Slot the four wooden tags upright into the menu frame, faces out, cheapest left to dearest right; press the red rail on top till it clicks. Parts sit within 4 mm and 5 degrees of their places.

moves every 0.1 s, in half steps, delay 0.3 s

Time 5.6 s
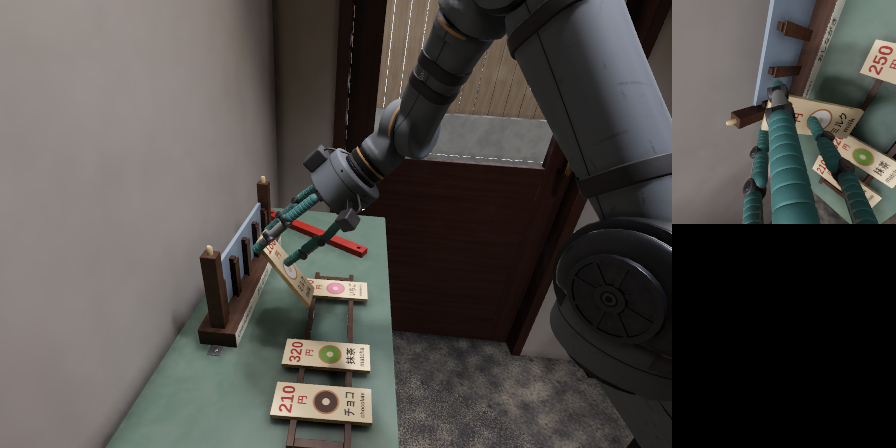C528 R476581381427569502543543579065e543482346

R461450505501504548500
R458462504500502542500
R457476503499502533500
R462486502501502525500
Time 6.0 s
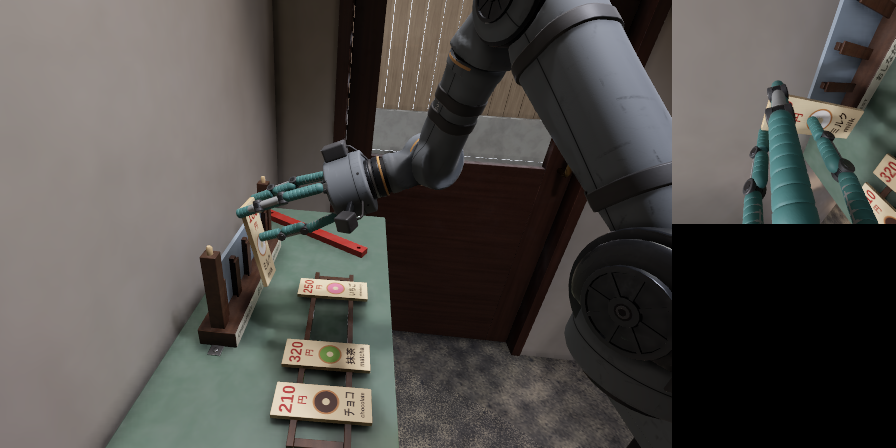C528 R469568382407535507527556579065e547489350

R475492501499500514500
R490496499499500505500
hold
hold
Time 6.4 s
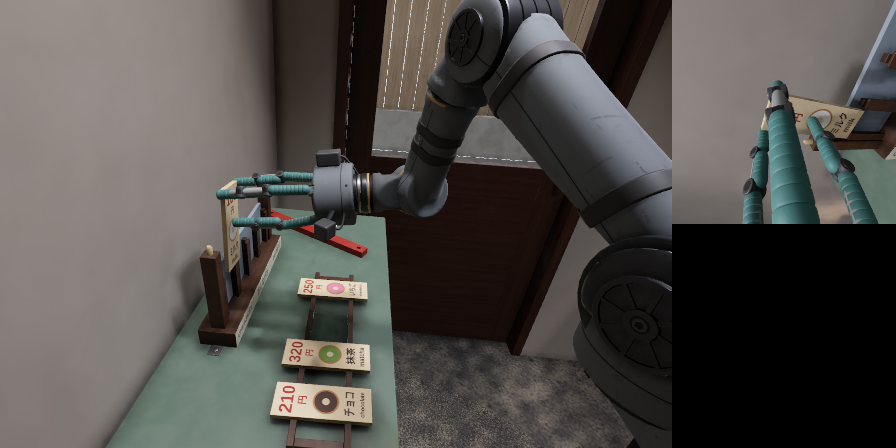C528 R461564383402515508516560579065e543498354

R493506500
R486510499497500499500
R487512501
R494510501498500501500
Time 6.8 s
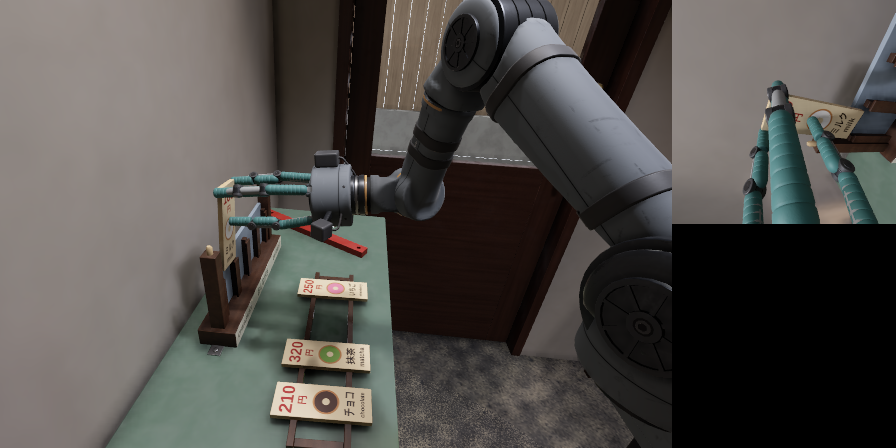C528 R460563383401513508514561578065e542500354

R499508505
R501506509
R500506507503500501500
R499508503504500500500
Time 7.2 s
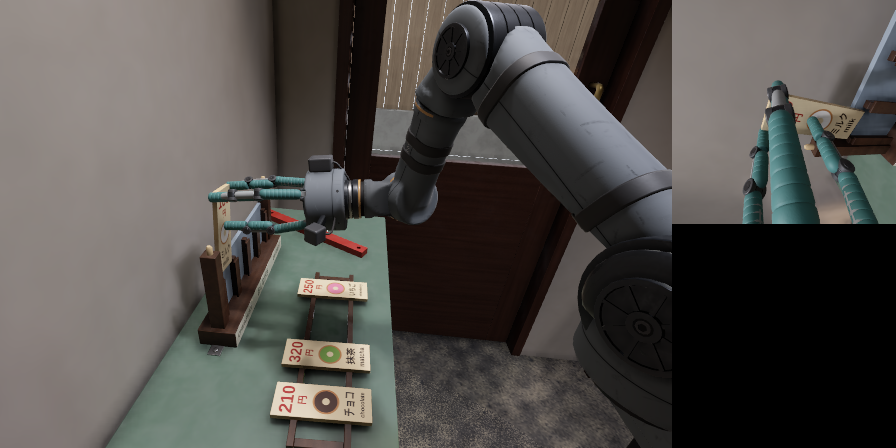C528 R458565383401513508514562577065e540502355

R500510493506500499500
R502512487509500499500
hold
hold
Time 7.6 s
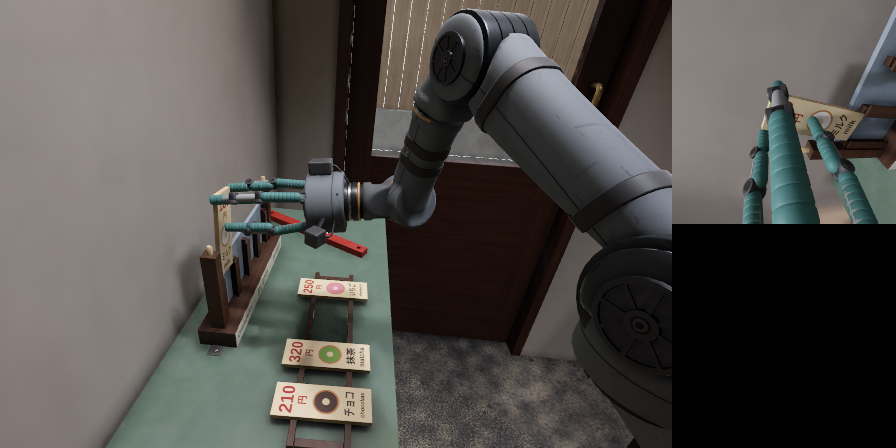C528 R458567384401513508514560579065e540503356

hold
R499508494506500499500
R497516488512500497500
R496522486512500497500
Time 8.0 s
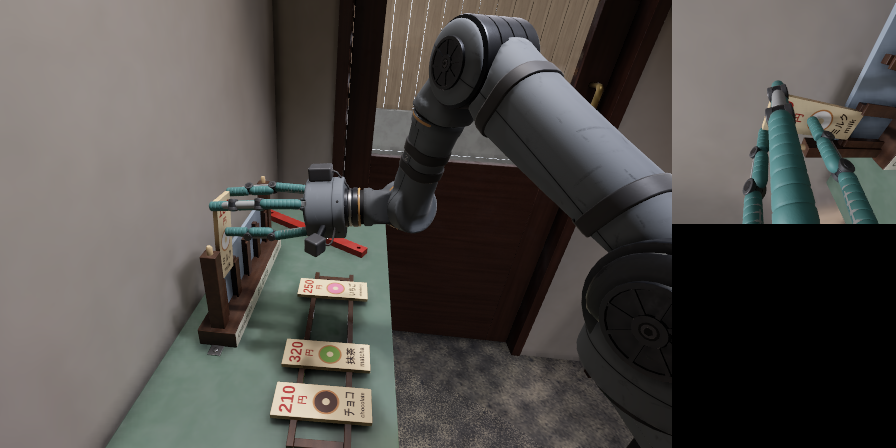C528 R458568383401512508514557581065e540504355

R496528489510502497500
R499538494506502499500
R500544496
R498540501
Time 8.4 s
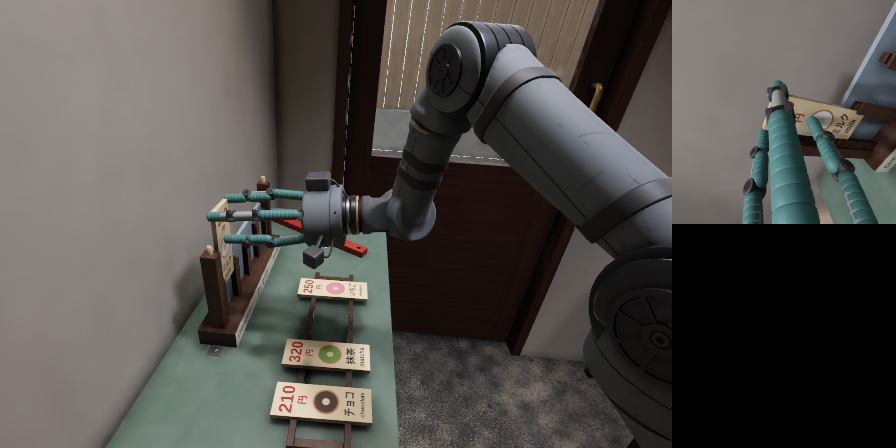C528 R457571381401513509515552584065e539506354

R498530501
R496522500
R494518501500500500509
R494514501497500499500
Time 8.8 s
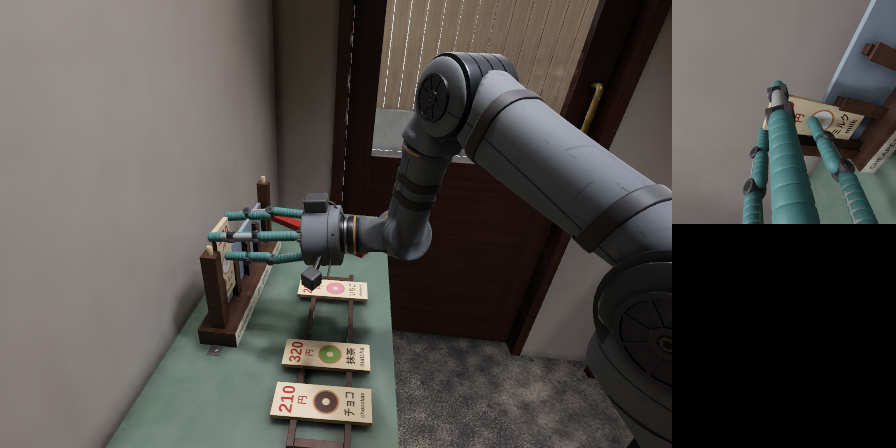C528 R457580380401513510515549586065e537513356

R494510501496500500510
R492506502496500500507
R493506504496500500509
R495506503496500500500
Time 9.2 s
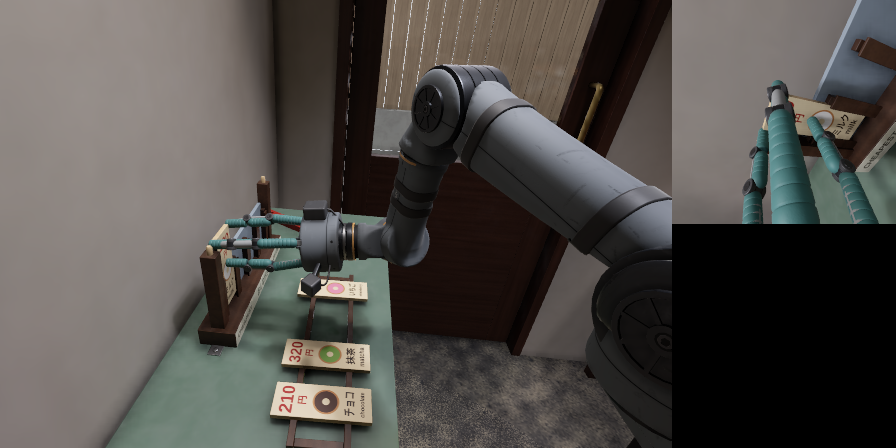C528 R457584380401514510515551585067e537517357

R494506506497500502510
R493506504497500502500
R493506504496500500508
hold
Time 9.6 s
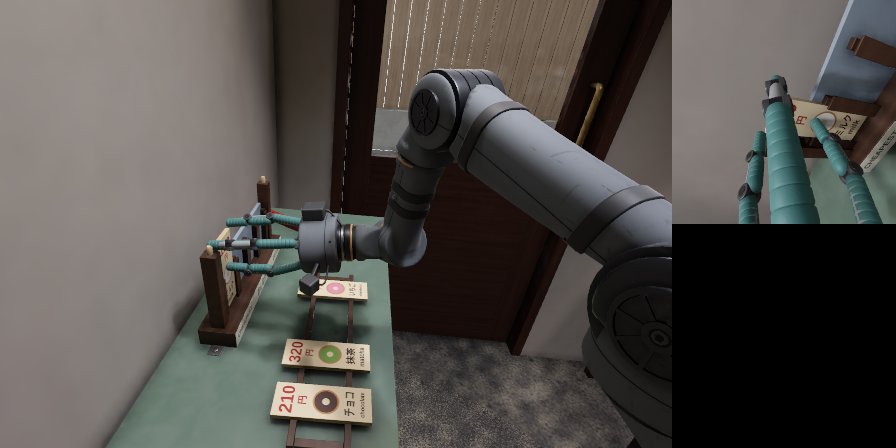C528 R456585381401514509515553583081e536518358

hold
Re516522457
hold
hold
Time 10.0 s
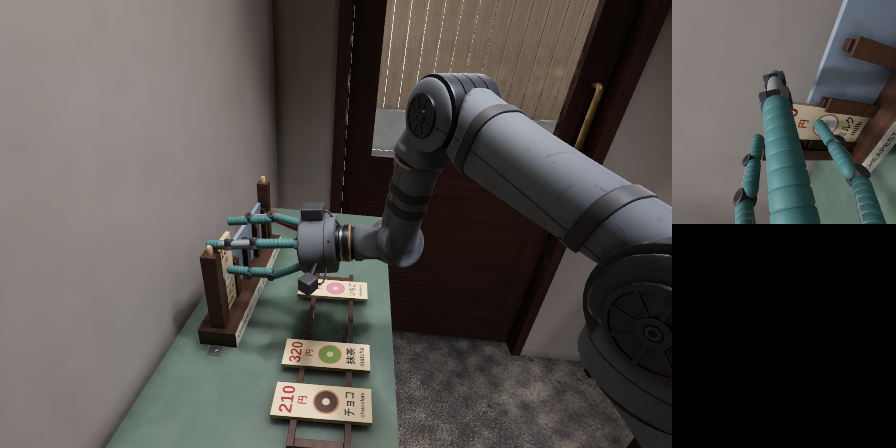C528 R456586382401514509515556582091e536519359

R502500499
R508500498e508504493
R523500495e520500490
R538498489501496497490
R545506478501486486500
R543516467501474471500
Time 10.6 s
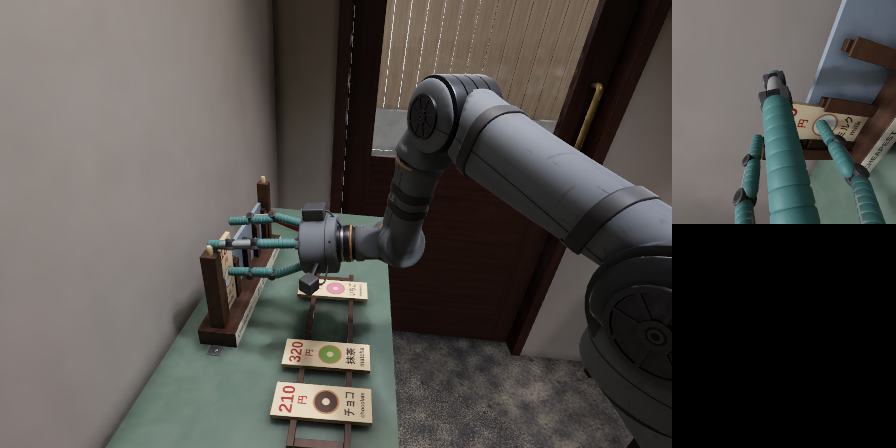C528 R457586382401514509515556582092e536519359

R536528455503466458500
R528534446507460449500
R529538443509462445500e487444459
R530538445512468446500
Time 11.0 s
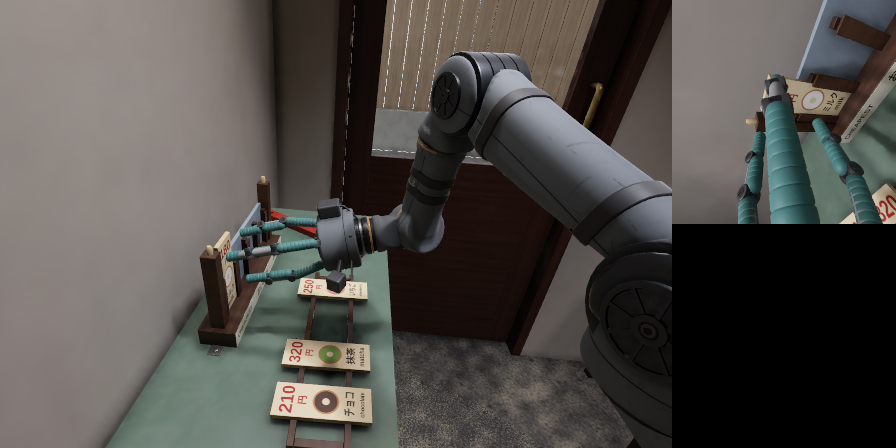C528 R465587377403524499513554583081e542513359

R530536445517474447500
R530536449517482447500
R528536450517490447500
R527534448518498449500
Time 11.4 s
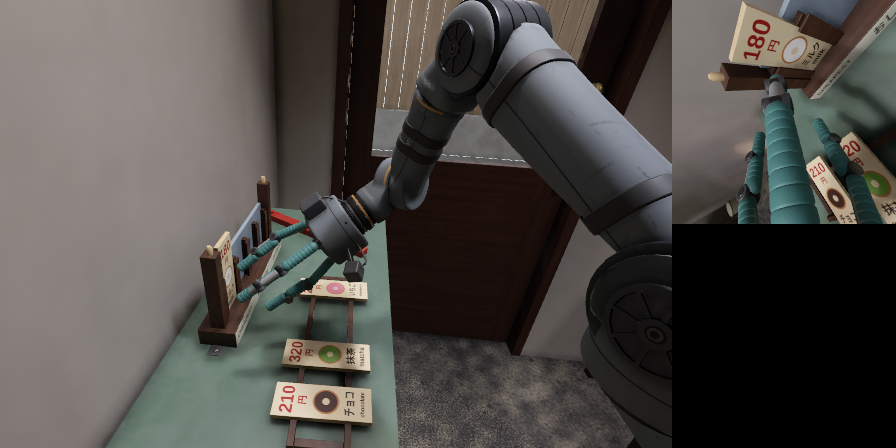C528 R472596364425562477508543590082e540501353

R527532448519506451500
R527530451518512452500
R525526459512516458500
R520522467508518463500
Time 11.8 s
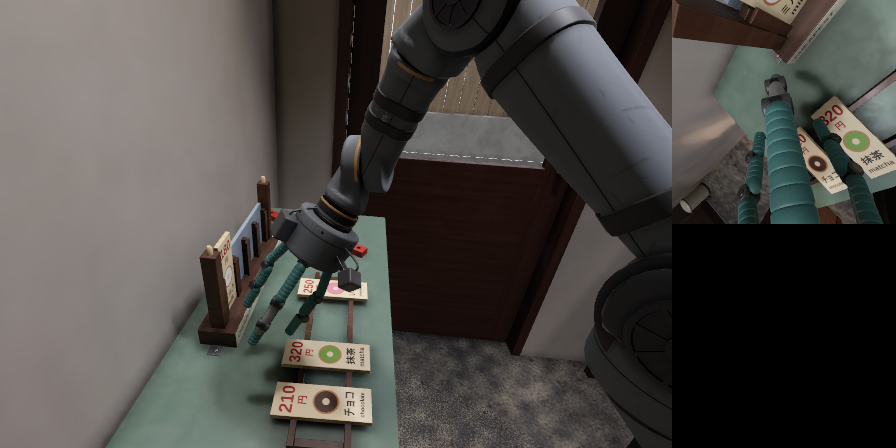C528 R478603353455588483516526595082e533491340

R519520470508518467500
R520520464507522465500
R524524458506530459500
R524522462504530460500
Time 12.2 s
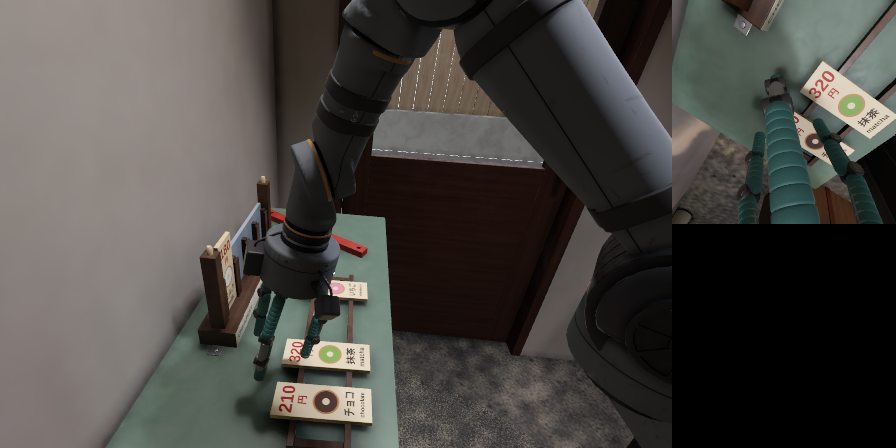C528 R483608345482598495532511594082e523486330

R518516472502524468500
R511510484502516480500
R508504493
hold
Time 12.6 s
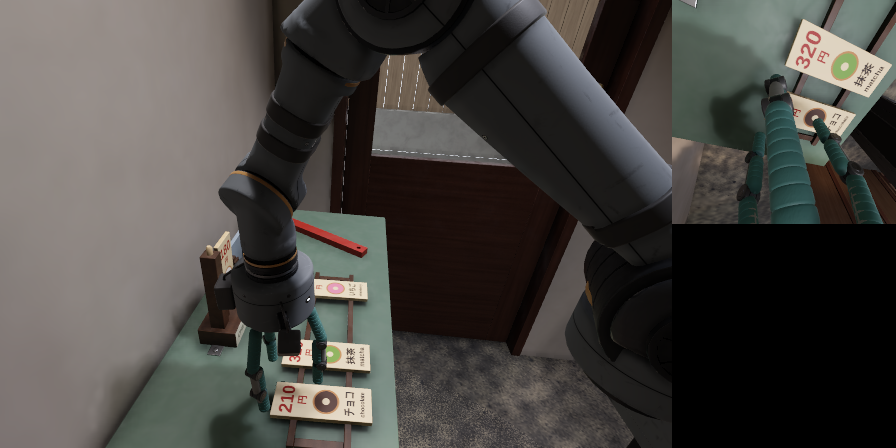C528 R488613336509600499550496586082e513490323

hold
hold
R500516500499500498500
R502528499
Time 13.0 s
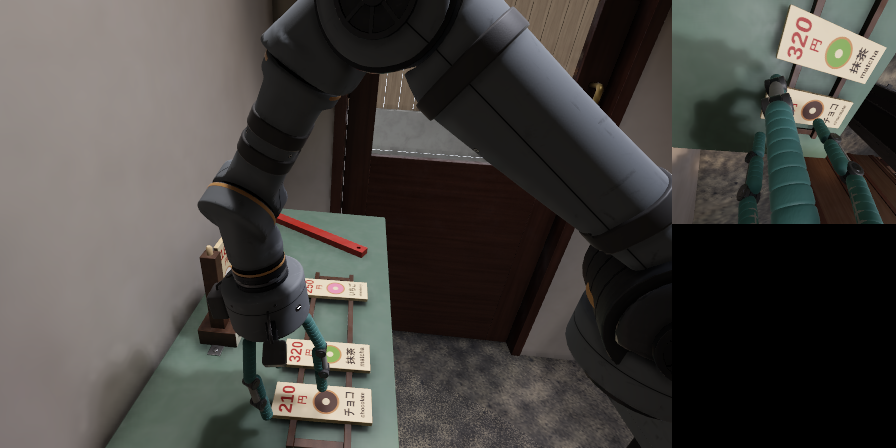C528 R489614335515599500554492584082e510493321

R503532501
R503526501500500500476
R503516501
R500508500
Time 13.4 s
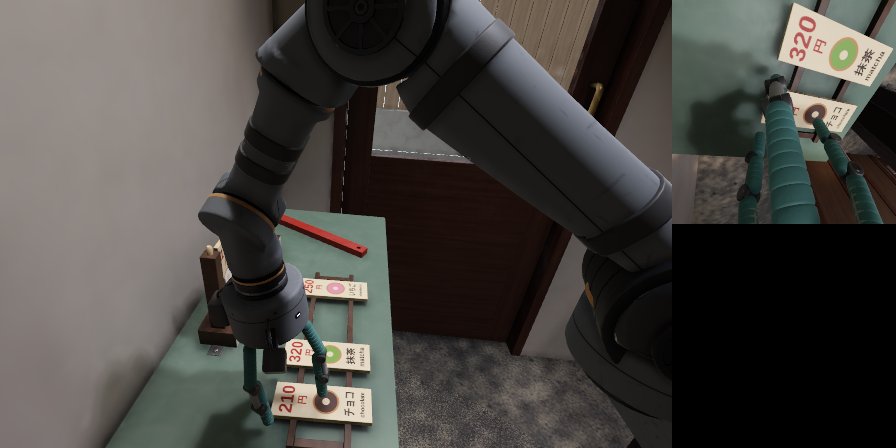C528 R489618335516599499554492584082e508495322

hold
hold
hold
R504480500
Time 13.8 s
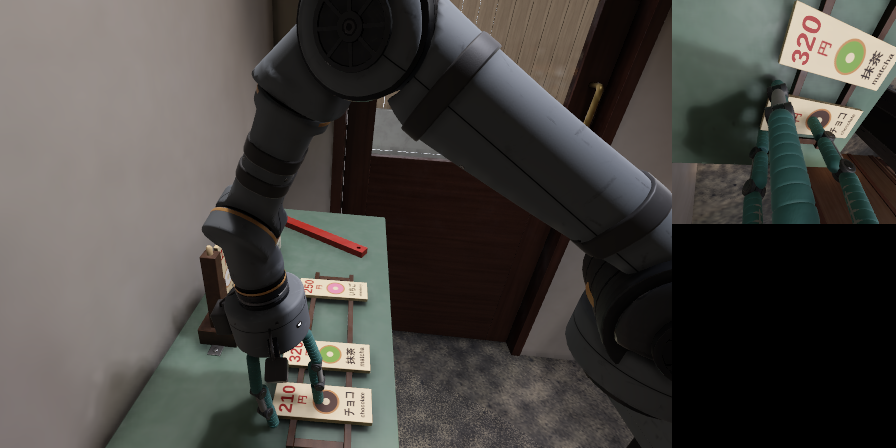C528 R490621335516599499554492584066e507498323

R509458504500500504490
R504434526499502517500
R495424550498502532500
R485430568497504542500
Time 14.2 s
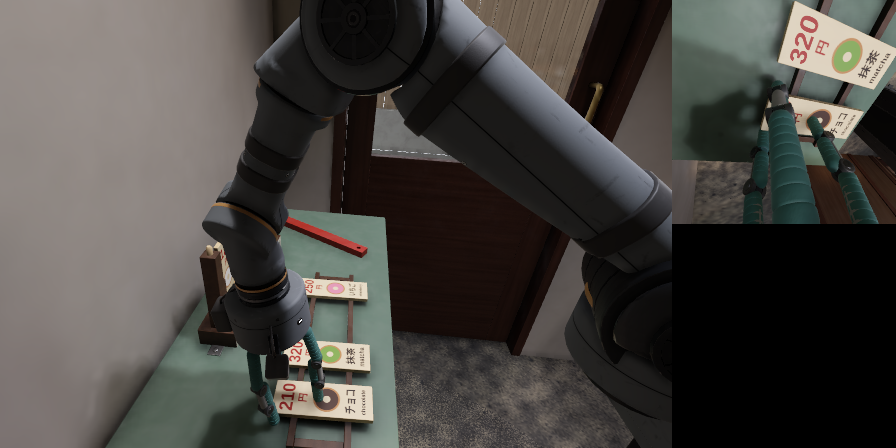C528 R490618335516599499554492584065e508497322

R476442573500504547500
R473450575500504547500e567474530
R476454573501504544500e561490519
R475452571500504547500e557504517
